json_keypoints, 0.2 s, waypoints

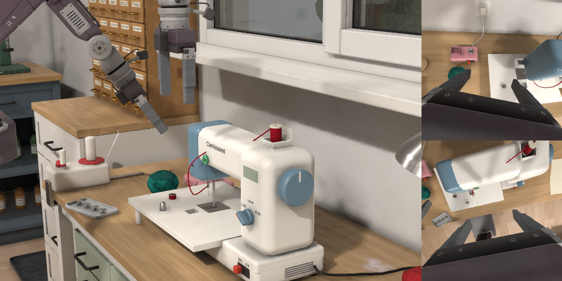R 492 -275 1159, 0 0 -100, 0 -100 0, 110. L 585 45 1021, 55 -14 -83, -26 -96 -1, 110. Camera -165 -1667 1436, 46 86 -24, 88 -47 -2
{"right": {"points": [492.0, -274.7, 1279.4, 491.8, -209.7, 1159.4, 491.9, -339.7, 1159.4]}, "left": {"points": [519.7, 62.8, 1119.8, 567.9, -17.2, 1020.4, 602.3, 108.1, 1021.2]}}

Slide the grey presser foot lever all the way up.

{"right": {"points": [491.9, -274.4, 1279.4, 491.8, -209.4, 1159.4, 491.9, -339.4, 1159.4]}, "left": {"points": [530.6, 38.1, 1069.9, 589.9, -48.0, 982.3, 628.6, 76.1, 983.0]}}
